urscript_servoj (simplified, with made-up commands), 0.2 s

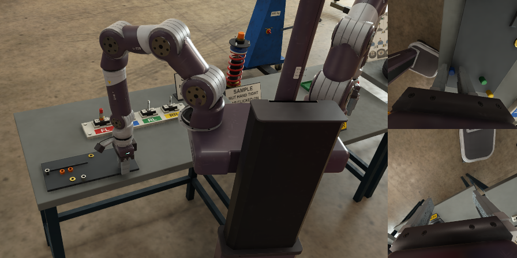R joints 40 16 23 126 0 15 -40, 269 -365 229, 0 0 -100, 0 100 0, 94. L joints 60 45 47 96 0 -8 -130, 194 419 25, 0 0 -100, 94 35 0, 28. Torso joints 889. Base. Camera -859 378 1013, 78 -15 -60, -12 -99 9
right: servoj([0.7032, 0.2865, 0.3955, 2.2052, -0.0022, 0.2552, -0.7012])
right: rq_move(0)
left: servoj([1.0461, 0.7934, 0.8187, 1.6728, -0.0022, -0.1402, -2.2609])
left: rq_move(180)
set_torso([0.889])
set_base([0.000, 0.000, 0.0000])

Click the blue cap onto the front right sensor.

left: servoj([1.0472, 0.7943, 0.8180, 1.6719, 0.0005, -0.1384, -2.2647])
left: rq_move(255)
set_base([0.000, 0.000, 0.0002])
